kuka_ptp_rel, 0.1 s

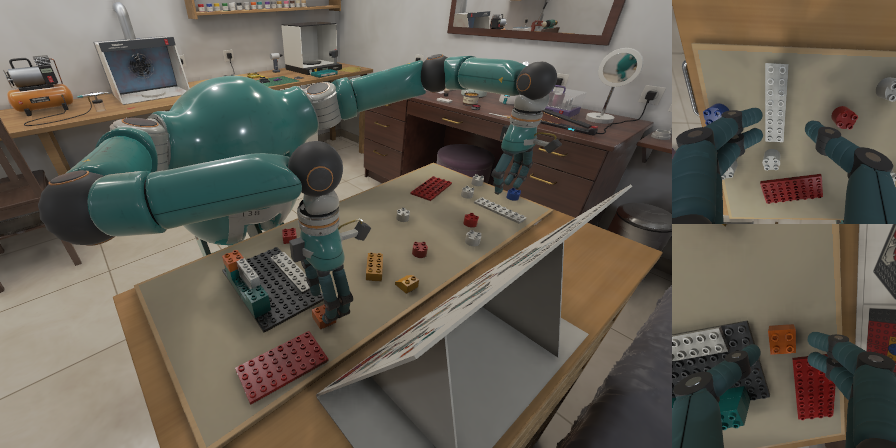R joints 115 53 -70 92 -86 96 -106, 548 -104 908, 4 -2 -100, 99 -16 4, 47, tips 0 -33 146, 12 32 146, -12 32 147. L joints 113 89 -77 79 -78 95 -74, 550 443 943, 0 -1 -100, -2 -100 1, 42, tips 0 30 145, 12 -29 147, -12 -29 146. Torso joints 373. Base. Camera 886 -332 1334, -66 50 -56, 62 79 -2

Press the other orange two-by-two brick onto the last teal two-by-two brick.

R: GRIP(47.5)
L: PTP_REL {A1 -0.67, A2 -0.05, A3 -0.12, A4 -0.53, A5 -0.08, A6 -0.66, A7 -0.67}
L: GRIP(42.7)
